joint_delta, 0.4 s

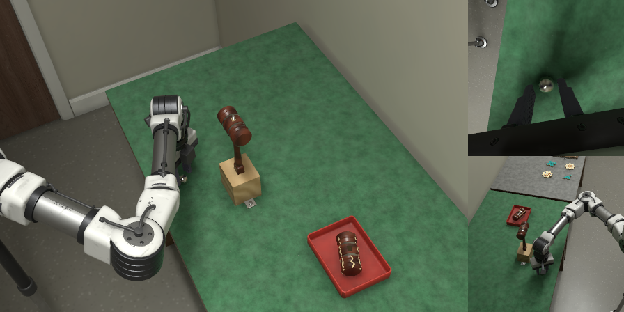R joints 49 81 -100 122 77 -88 -55, 627 87 29, -1 -1 -100, 77 63 -1, 36. Torso joints 642. Camera 557 -844 1189, 14 62 -77, 95 -30 -8

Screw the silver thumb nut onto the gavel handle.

R500491476492480517497500 T502
